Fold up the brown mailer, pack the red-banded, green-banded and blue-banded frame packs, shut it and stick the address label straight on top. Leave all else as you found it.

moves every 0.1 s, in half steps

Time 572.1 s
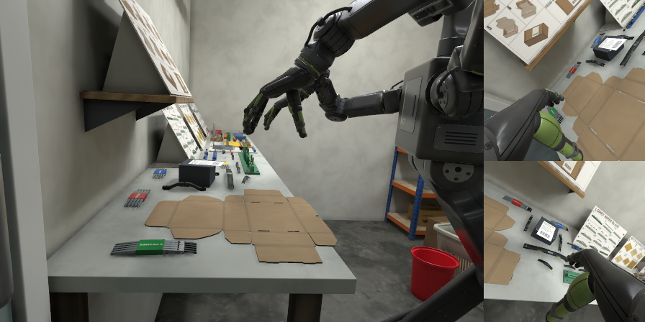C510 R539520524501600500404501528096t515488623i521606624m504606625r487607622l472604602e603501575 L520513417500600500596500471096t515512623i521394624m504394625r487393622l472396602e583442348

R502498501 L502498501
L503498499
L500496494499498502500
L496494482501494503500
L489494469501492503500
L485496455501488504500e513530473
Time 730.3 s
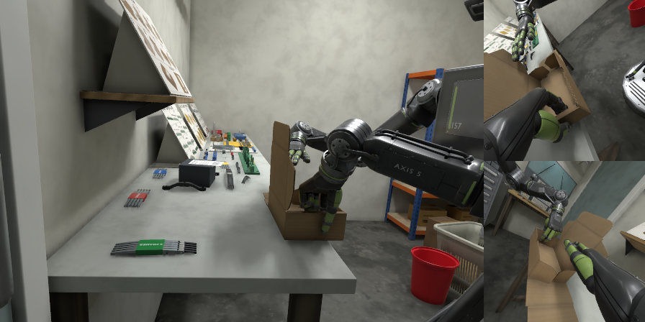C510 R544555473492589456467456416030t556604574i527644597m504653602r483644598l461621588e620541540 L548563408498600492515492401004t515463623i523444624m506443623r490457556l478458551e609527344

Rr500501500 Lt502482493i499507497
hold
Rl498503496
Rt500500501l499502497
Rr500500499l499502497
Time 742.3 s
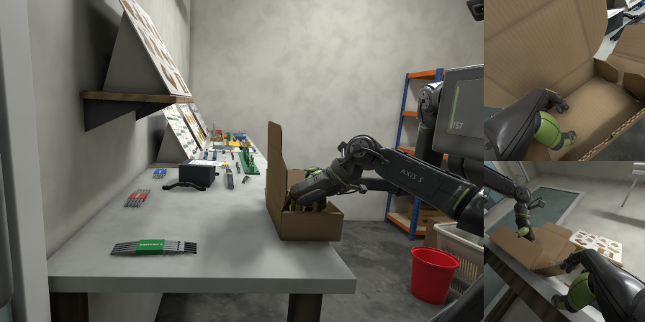C510 R556565481431547445463412471051t515513625i523578625m506580626r490541566l478539560e669562518 L540567423499598521599504490043t515482624i524424626m506424625r490460566l479461559e613540353

R499456466
R497462463501496498500
R492468466503488499500i501503500
R485474476503476497500
R477482486506466496500i501503500 Lt501503501
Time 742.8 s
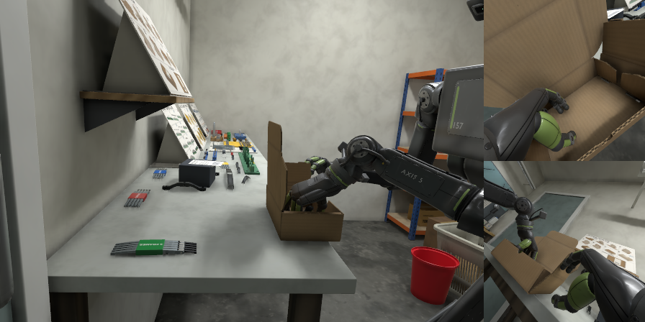C510 R555556473439549438466413465052t515513625i524579625m506581626r490541566l478539560e664560525 L540567423498598521599504490043t515482624i524424626m506424625r490460566l479461559e613540353

R474486489506462494500
R476486490506462494500i500503500
R476486490506462494500
R475486487508462496500
R473488485508462496500 Lm501489503
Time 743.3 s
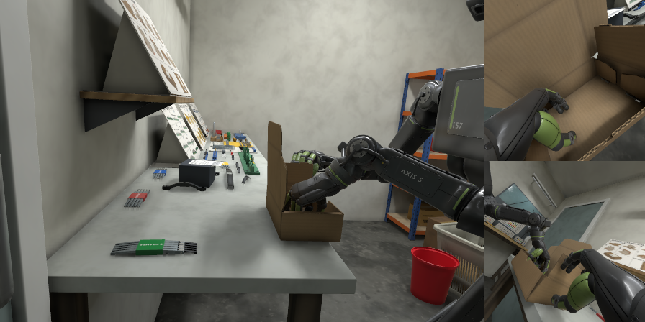C510 R550553470467555424478417449052t515513625i524581625m506581626r490541566l478539560e642555534 L540567423498598521599504490043t515482624i524424626m506424625r490460566l479461559e613540353

R474490483508462496500
R475492481508462496500 Lt501504501
R477492482507468498500 Lm500489503
R485494489504482499500
Ri500501501
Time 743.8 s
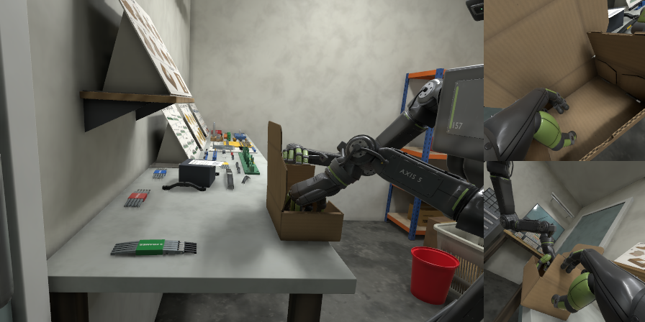C510 R546551466488560421491420441053t515513625i524581625m506581626r490541566l478539560e623548532 L540567423499598521599503490043t515483625i524424626m507424625r490460566l479461559e613540353

Ri500500501
hold
Lm500488504
Lt500504501
R499502497i500500499 Lm500487503
R499504497 Lt500503500
hold
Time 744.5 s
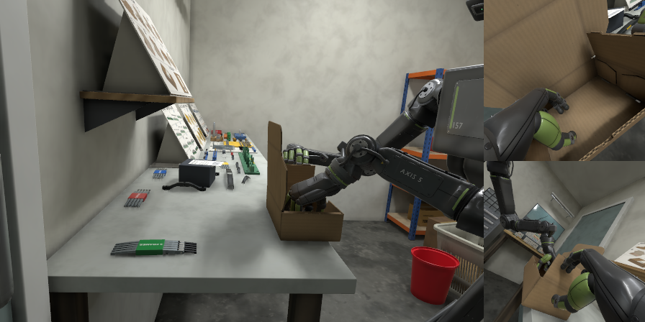C510 R546551466488560421491420441052t515513625i523581625m506581626r490541566l478539560e623548532 L540567423499598521599504490043t515483625i524424626m506424625r490460566l479461559e613540353

hold
hold
R491506482503486499500
R484510465506476500500i501500500 Lm500486503
R487514458513480500500
R493518458522490499500e469482492 Lt500504501
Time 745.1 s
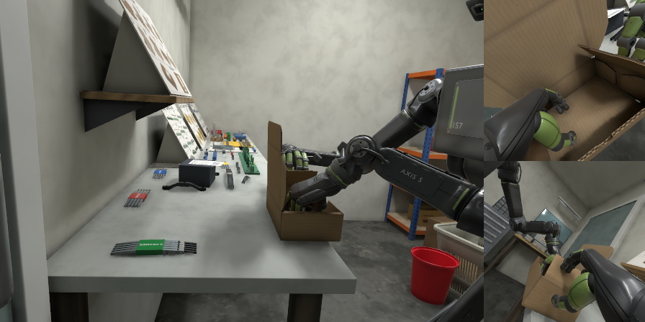C510 R545553461498563422498422437052t515513625i524580625m506581626r490541566l478539560e615546528 L540567423498598521599504490043t515483624i524424626m506424625r490460566l479461559e613540353

R497520465528496499500e481484506
R497518476530500499500e486486510
R498512487519500500500i499500500e494492506
R497504495
hold
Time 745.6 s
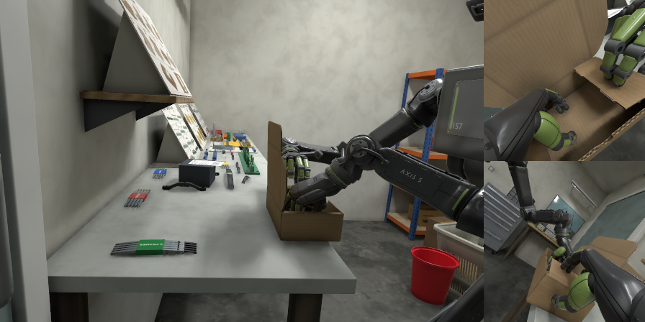C510 R545557456499576435500435424052t515513625i524581625m506581625r490541566l478539560e611543529 L540567423499598521599504490043t515482624i524424626m506423625r490460566l479461559e613540353

hold
R497504495517500499500t500512500i500488500
R499506491532500498500
R497506489538500500500t500500499i500501500m500499500
R497506489536500499500t501506498i499501499m500496499r500500499l501500499
